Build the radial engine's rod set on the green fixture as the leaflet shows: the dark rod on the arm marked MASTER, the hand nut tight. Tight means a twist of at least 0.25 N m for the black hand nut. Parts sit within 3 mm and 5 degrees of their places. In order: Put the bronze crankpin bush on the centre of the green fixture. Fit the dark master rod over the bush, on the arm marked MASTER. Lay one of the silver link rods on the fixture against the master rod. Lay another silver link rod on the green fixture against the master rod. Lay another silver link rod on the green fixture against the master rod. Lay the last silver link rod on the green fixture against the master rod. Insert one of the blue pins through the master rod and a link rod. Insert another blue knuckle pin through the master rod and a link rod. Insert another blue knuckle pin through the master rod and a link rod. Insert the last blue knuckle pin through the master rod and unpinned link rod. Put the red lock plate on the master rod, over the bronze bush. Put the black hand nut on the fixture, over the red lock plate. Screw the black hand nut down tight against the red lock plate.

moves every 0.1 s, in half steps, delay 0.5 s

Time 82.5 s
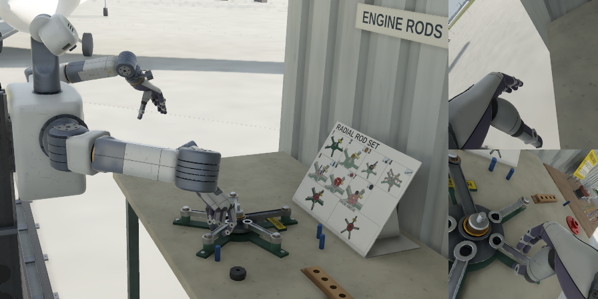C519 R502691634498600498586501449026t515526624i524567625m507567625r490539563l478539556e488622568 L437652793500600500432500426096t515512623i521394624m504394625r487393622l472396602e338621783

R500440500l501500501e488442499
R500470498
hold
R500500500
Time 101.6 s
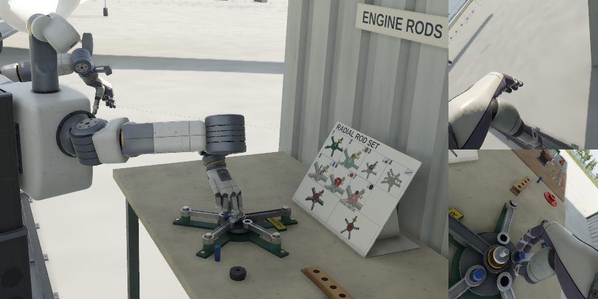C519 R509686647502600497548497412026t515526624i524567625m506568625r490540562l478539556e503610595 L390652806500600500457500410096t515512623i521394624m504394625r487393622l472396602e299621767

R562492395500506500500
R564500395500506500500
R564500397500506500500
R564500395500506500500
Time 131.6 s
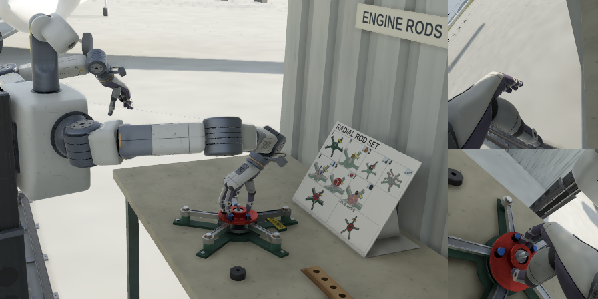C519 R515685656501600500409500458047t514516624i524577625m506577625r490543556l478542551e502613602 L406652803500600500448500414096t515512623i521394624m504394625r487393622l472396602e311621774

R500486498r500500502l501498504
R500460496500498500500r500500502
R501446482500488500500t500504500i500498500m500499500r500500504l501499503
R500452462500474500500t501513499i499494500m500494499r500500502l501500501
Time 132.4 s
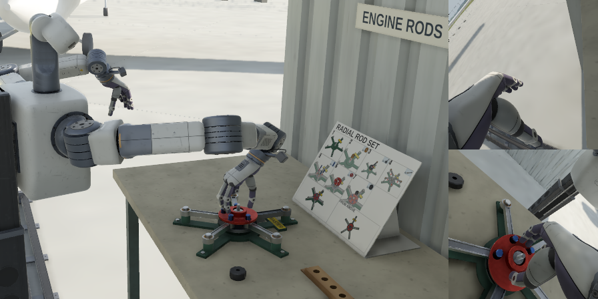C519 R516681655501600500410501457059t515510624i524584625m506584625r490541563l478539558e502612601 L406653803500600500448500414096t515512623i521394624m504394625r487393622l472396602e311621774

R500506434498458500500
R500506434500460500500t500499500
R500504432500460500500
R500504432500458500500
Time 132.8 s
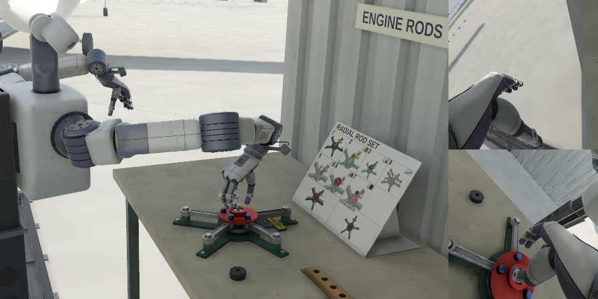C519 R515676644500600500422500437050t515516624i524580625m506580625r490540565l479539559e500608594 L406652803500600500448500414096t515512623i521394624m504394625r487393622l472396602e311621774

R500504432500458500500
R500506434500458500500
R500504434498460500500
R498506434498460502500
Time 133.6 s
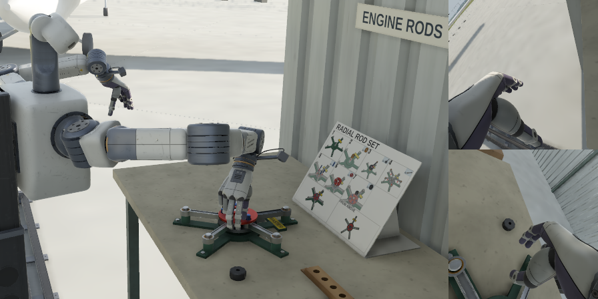C519 R515678619500600501468501405053t515513624i524581625m506581625r490540566l478539560e494608573 L406652803500600500448500414096t515512623i521394624m504394625r487393622l472396602e311621774

R498510432498458500500
R498520434498460500500
R499536446500468500500
R500550466500478500500
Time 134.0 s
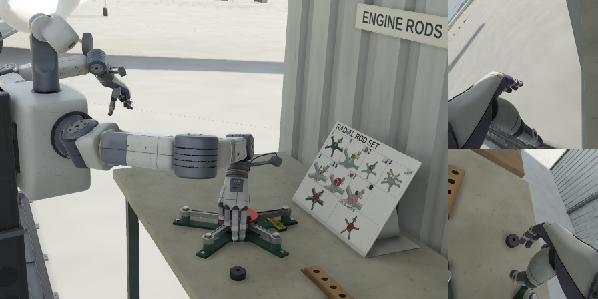C519 R515679606500600500495500400053t515513624i523581625m506581625r490540566l478539560e487611560 L406652803500600500448500414096t515512623i521394624m504394625r487393622l472396602e311621774

R501548484
R500528496
R500508500
hold
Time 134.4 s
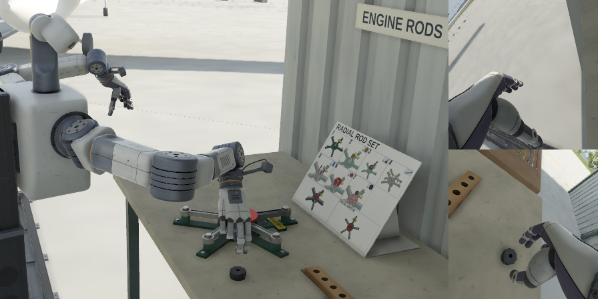C519 R514681593499600500522500402053t515513624i523581625m506581625r490540566l478539560e476618546 L406652803500600500448500414096t515512623i521394624m504394625r487393622l472396602e311621774

hold
R500520502
R500540502502500498500
R500552502
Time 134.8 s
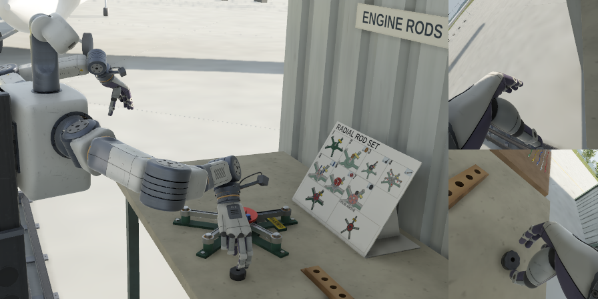C519 R514688590499600500529500404053t515513624i523581625m506581625r490540566l478539560e472621542 L406652803500600500448500414096t515512623i521394624m504394625r487393622l472396602e311621774

R498546500t500505500i500495500m500495500
R500530500
R500514500t500505500i500495500
Rt500504500i500495500m500496500
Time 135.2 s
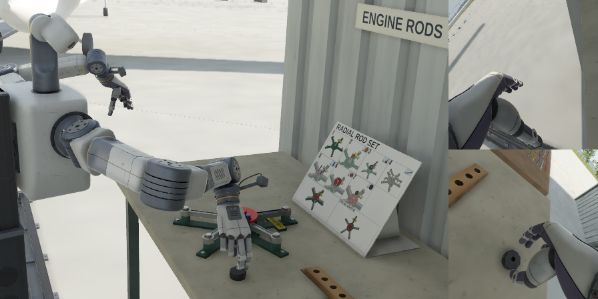C519 R514691590499600500528500404053t515513624i523581625m506581625r490540566l478539560e473621543 L406652803500600500448500414096t515512623i521394624m504394625r487393622l472396602e311621774

Rt500504500i500495500m500496500
Ri500495500m500496500
Rt500504500i500495500m501496500
Rt500499500i500501500m501496500
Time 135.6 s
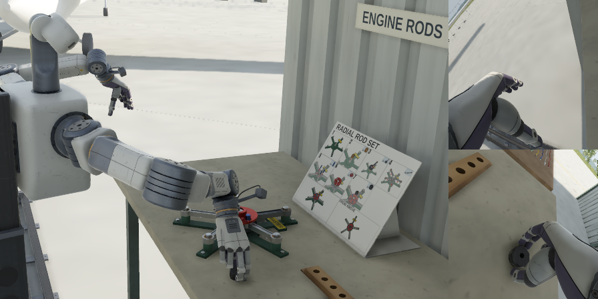C519 R514698590500600501528500404045t515517624i523576625m506576625r490540566l478539560e475622544 L406652803500600500448500414096t515512623i521394624m504394625r487393622l472396602e311621774

Rm500499500
Rt500508499i500496499m500498499r500500499l501501499
Rt501518496i499491498m499495498r500500497l501501498
Rt501517497m500494498l501501497
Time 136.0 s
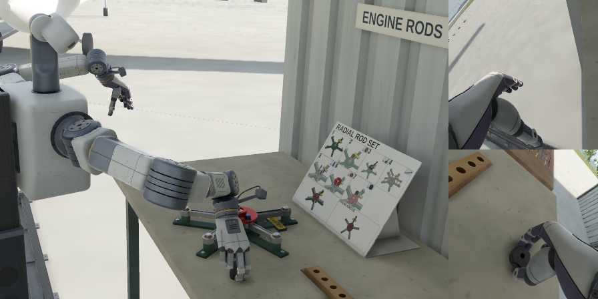C519 R514698590500600501528501404038t515519624i524572625m506573625r490540566l478539560e475622544 L406652803500600500448500414096t515512623i521394624m504394625r487393622l472396602e311621774

R500486502i499492499m500493498r500500497
R500460504t501515497i499491498m500492498r500500497l501500498
R501438522500496500500r500500497l500500498
R501428550500490500500t502516497r500500497l500500498
R502432582500484498500r500500497l500500498
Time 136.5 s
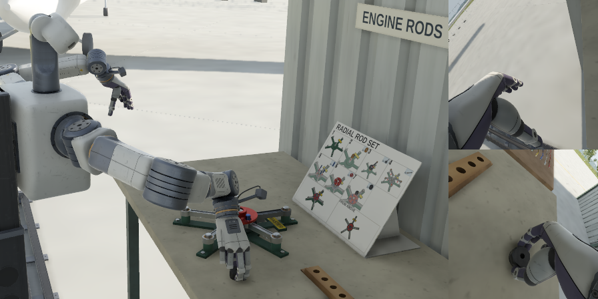C519 R514698590500600501528501404036t515521624i524571625m506572625r490540565l479539559e474622544 L406652803500600500448500414096t515512623i521394624m504394625r487393622l472396602e311621774

R502444604500480498500t502519495i499490498m500492497l500501498e559472563
R502456614500480498500t502521495i499489498m500491497r500501497l500501498
R502464614500480500500t502522495l500501498
R502462612500480498500l500501498
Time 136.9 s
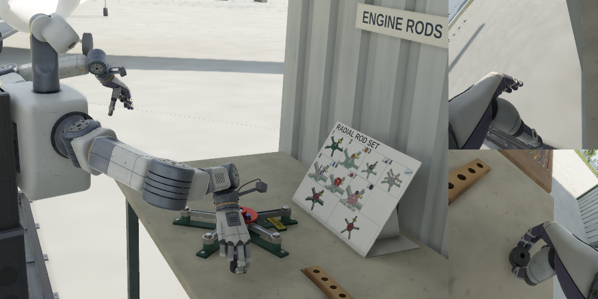C519 R514692591500600501529501404035t515521624i524571625m506571625r490540561l479540556e474621544 L406652803500600500448500414096t515512623i521394624m504394625r487393622l472396602e311621774

R502462612500478498500r500501499
R502462614502478498500e541456598
R502462616502478498500e533444600
R502468614502480498500r499501499e525440603
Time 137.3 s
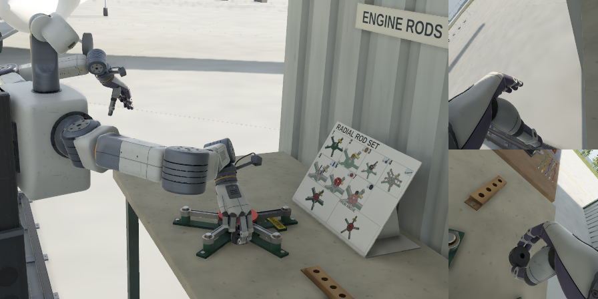C519 R515680612501600501542500409035t515521624i524571625m506571625r490541558l478541553e487615559 L406652803500600500448500414096t515512623i521394624m504394625r487393622l472396602e311621774

R502480612502480498500e517446603
R501502592502482500500e513472587
R501532556e511500557
R501542522500494500500
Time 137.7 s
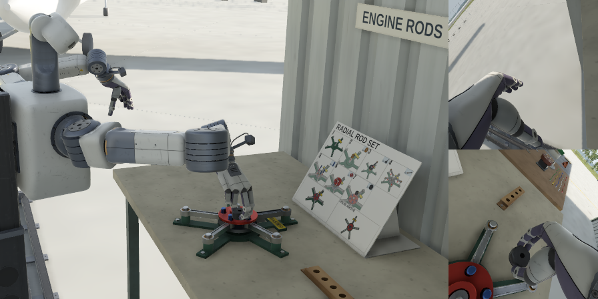C519 R515674631502600501553500415035t515521624i524571625m507571625r490542557l478541551e494610572 L406652803500600500448500414096t515512623i521394624m504394625r487393622l472396602e311621774

R502528504
hold
hold
hold
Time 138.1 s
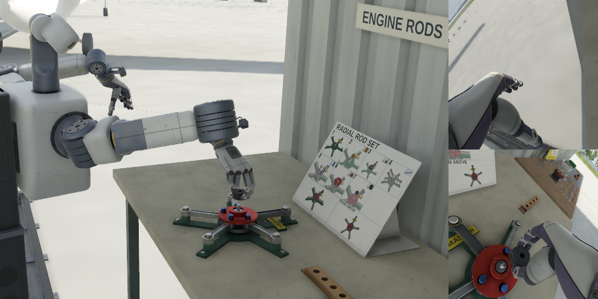C519 R516670652503600502563500423035t515521624i524571625m507571625r490542556l478542551e498600592 L406653803500600500448500414096t515512623i521394624m504394625r487393622l472396602e311621774

R498502502500500502500
R498504500498500506500
R498510500
R498514500498500504500
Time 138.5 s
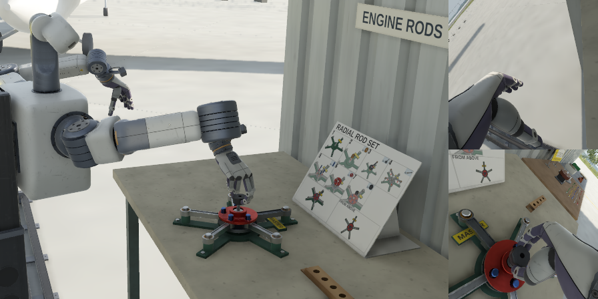C519 R516675655503600502565500424035t515521624i524571625m507571625r489542556l478542551e499602596 L406652803500600500448500414096t515512623i521394624m504394625r487393622l472396602e311621774

R498520502
R498520502498506500500
R500514500500534500500
R500508500500568500500
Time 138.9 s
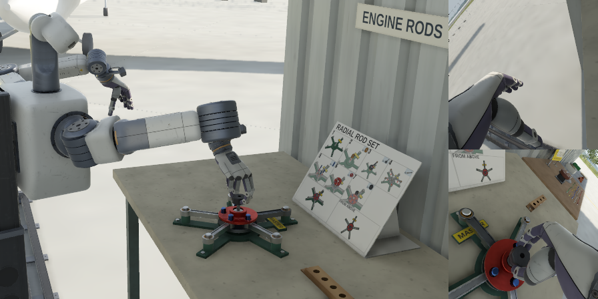C519 R516676656502600502565500424035t515521624i524571625m507571625r489542556l478542551e499602596 L406652803500600500448500414096t515512623i521394624m504394625r487393622l472396602e311621774

R498502500500596502500e501496548
R498502502500612502500
R498502502500620502500e502506536
R498502502500622502500
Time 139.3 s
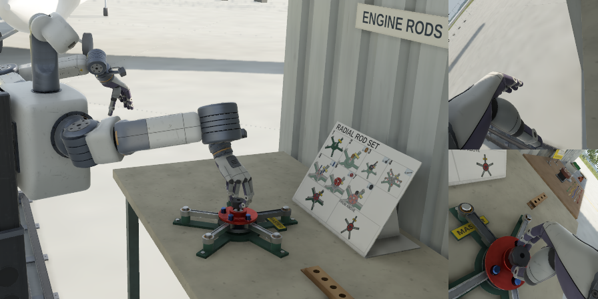C519 R515679656500600501565500424035t515522624i524571626m507571625r489542556l478542551e500604597 L406652803500600500448500414096t515512623i521394624m504394625r487393622l472396602e311621774

R498502500500622502500
R498502500500622502500
R498502502500622500500e502518470
R498502500502622500500
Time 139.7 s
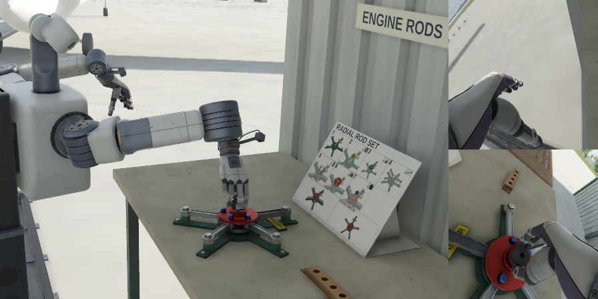C519 R515680656500600501515501401035t515522624i524571626m507571625r489542556l478542551e500604605 L406653803500600500448500414096t515512623i521394624m504394625r487393622l472396602e311621774

R498502502502622500500
R498502500502622502500
R498502502502622502500
R498502502502622502500
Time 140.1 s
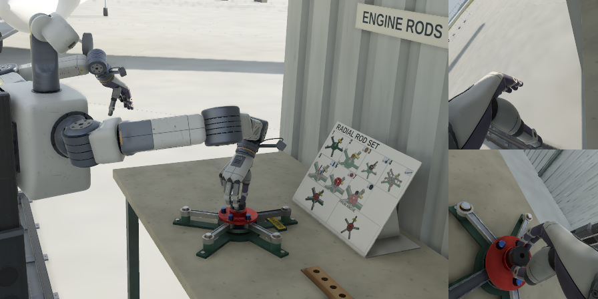C519 R515680656500600500439500420035t516521624i524571626m507571625r489542556l478542551e501608606 L406653803500600500448500414096t515512623i521394624m504394625r487393622l472396602e311621774

R498502502502622500500
R498502500502622500500
R498502500502624500500
R500502502502622500500t502517496i499492498m499494498r500501500
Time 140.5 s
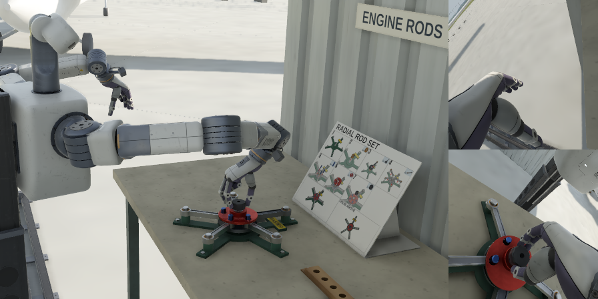C519 R515680656501600500401501488035t516521625i524571625m507570625r489542556l478542551e501611596 L406652803500600500448500414096t515512623i521394624m504394625r487393622l472396602e311621774

R500502502502610500500t501506499i500497499m500498499r500501500
R498502502502588500500t501499500i500501500m500501500r500499500
R498502502502524500500t501497500i500504500m500503500r500499500
R500502502502458500500t501496500i500506500m500505500
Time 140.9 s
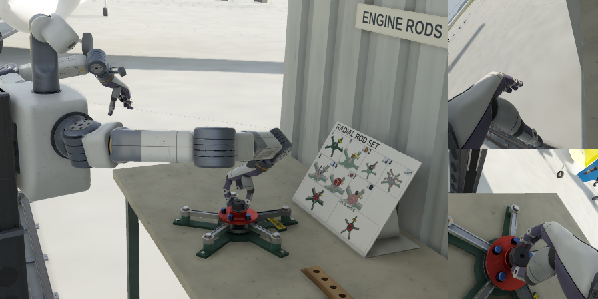C519 R515680656500600500422501563035t515521625i524570625m507570625r489542556l478542551e496612577 L406652803500600500448500414096t515512623i521394624m504394625r487393622l472396602e311621774

R502500502500408500500t500495500i500507500m500507500r500499504l501498502
R500500502500386500500t500497500m500505500l501498506
R498500502500378500500t500499500i499502500r500499507l500499504
R498500502502374500500t500501500l500499503
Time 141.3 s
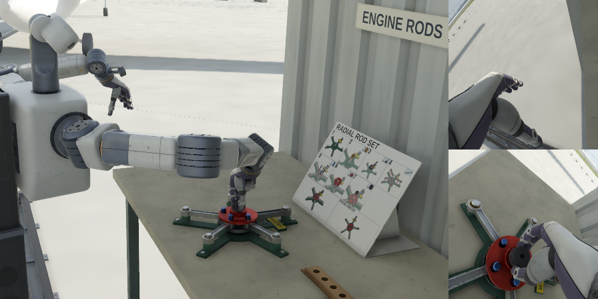C519 R515680656500600500483500599037t515519624i525570625m507571625r490543556l478542551e488612562 L406652803500600500448500414096t515512623i521394624m504394625r487393622l472396602e311621774

R498498502500376500500r500500504l500500502
R500498500500376500500r500500502e526490608
R500500500498374498500r500500502l501500502
R500500498498374498500e511482591
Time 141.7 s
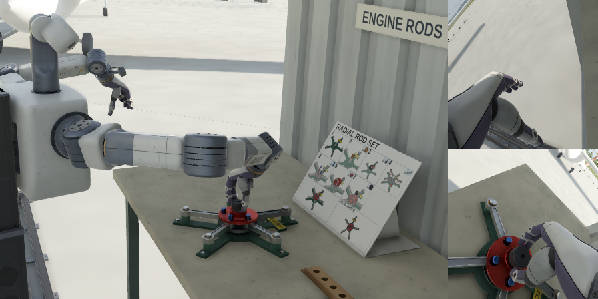C519 R515680656500600500442500582048t515515625i525577625m507578625r490541559l479540553e493613570 L406652803500600500448500414096t515512623i521394624m504394625r487393622l472396602e311621774

R500498498498374498500l500500502
R500498498498376498500r500500501
R500498498498376498500l500500501e498470546
R502500498498374498500
